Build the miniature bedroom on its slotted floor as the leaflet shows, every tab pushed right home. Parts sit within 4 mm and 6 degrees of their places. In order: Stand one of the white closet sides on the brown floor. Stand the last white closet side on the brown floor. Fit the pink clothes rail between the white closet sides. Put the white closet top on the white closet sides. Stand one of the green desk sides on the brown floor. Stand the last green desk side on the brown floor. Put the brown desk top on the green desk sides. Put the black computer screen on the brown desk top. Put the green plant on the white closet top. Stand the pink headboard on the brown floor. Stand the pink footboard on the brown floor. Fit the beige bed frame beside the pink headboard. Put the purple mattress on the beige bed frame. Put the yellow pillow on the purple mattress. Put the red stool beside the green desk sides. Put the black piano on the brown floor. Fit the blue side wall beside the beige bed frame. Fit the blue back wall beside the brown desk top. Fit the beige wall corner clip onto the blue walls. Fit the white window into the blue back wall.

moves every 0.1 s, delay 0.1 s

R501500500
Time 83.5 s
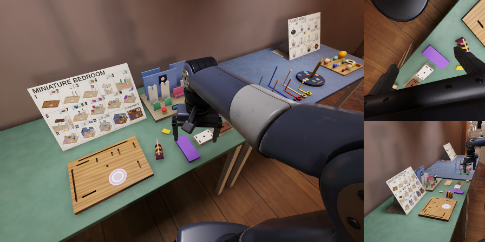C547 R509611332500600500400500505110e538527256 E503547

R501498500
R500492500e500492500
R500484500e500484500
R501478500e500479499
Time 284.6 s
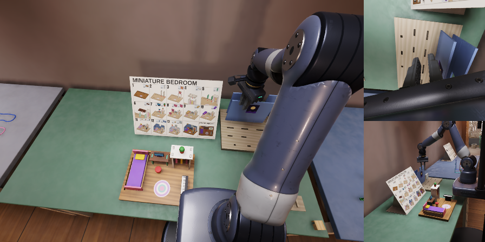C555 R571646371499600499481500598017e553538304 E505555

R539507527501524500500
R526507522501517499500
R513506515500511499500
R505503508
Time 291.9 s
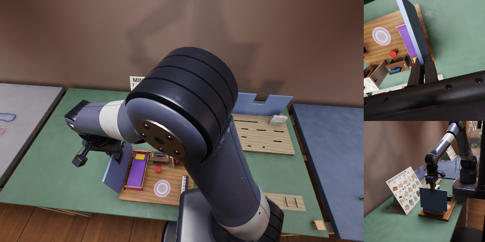C555 R439648310500600499401500510006e497537279 E505555

R501511500
R501510500
R501508500
R501504500
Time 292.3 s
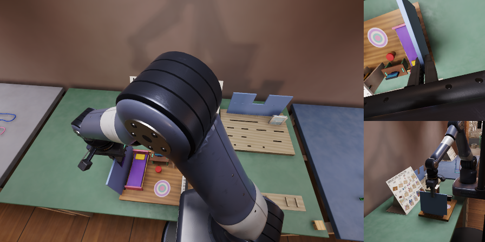C555 R438654310500600499400500510006e495539280 E505555

hold
hold
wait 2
R502499500
hold
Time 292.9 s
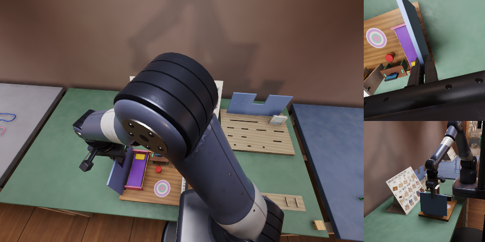C555 R439655310500600499400500510006e495539280 E505555

hold
hold
R501502500
R501505501
R501506500
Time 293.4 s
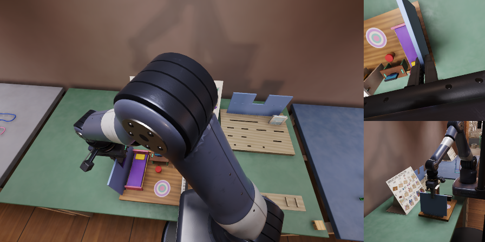C555 R439656310500600499400500510006e494540281 E505555

R501505500
R501505500
R501506500
R501506500
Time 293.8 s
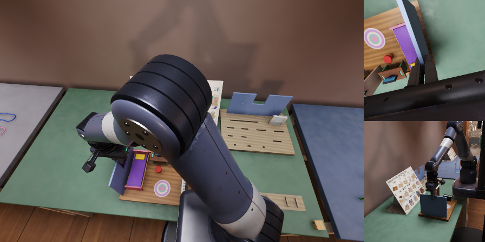C555 R439659310500600499400500510006e493541281 E505555

R501505499
hold
R501502500
hold
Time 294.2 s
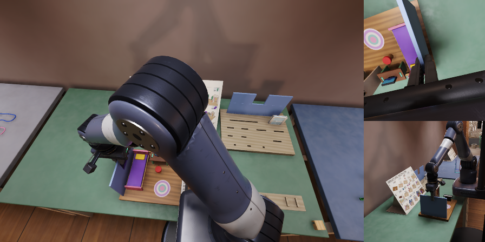C555 R439660310500600499400500510006e492541282 E505555

hold
R501501500500500500511
hold
R501500500
